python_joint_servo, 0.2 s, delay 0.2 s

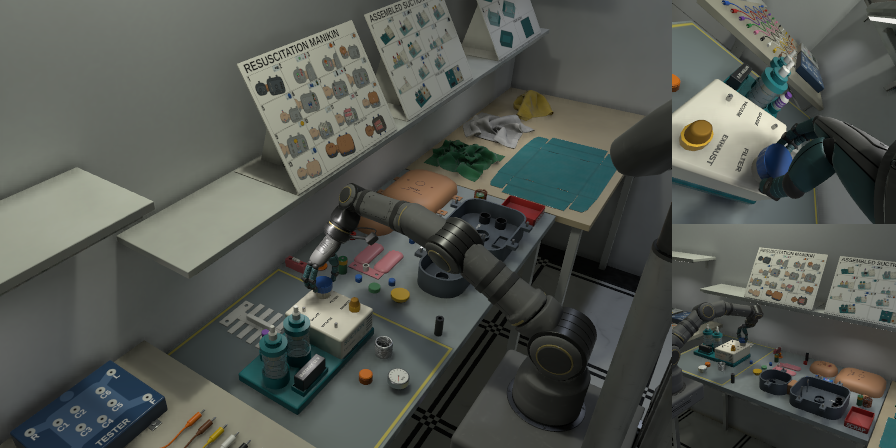R joints -4 56 -30 53 63 80 -101, 609 5 122, 0 0 -100, 32 95 0, 44, tips 13 9 104, 20 65 106, 5 65 106. Torso joints 515. Base. Camera -68 885 1018, 49 -68 -55, -81 -58 0
arm.servo_j([-0.063, 0.982, -0.530, 0.933, 1.105, 1.399, -1.762])
arm.gripper.move(0.044)
arm.move_thumb(0.013, 0.009, 0.104)
arm.move_index(0.020, 0.065, 0.106)
arm.move_middle(0.005, 0.065, 0.106)
torso.move(0.515)
base.move(0.000, 0.000, 0.000)

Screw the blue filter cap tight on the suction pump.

arm.servo_j([-0.320, 0.746, -0.673, 1.418, 1.189, 0.903, -1.387])
arm.gripper.move(0.025)
arm.move_thumb(0.014, 0.027, 0.102)
arm.move_index(0.019, 0.056, 0.104)
arm.move_middle(0.005, 0.057, 0.103)
